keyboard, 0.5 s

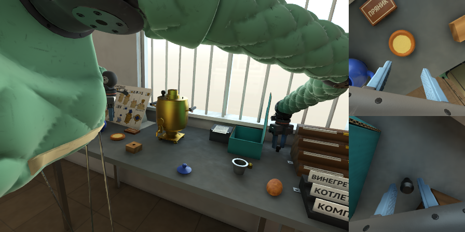R 571 404 855, 1 100 -5, 97 0 22, 41. L -342 295 940, 1 100 0, 24 -1 -97, 59. Base. Camera 437, 1 28 96, 100 -3 0

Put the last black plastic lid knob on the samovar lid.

R> x24
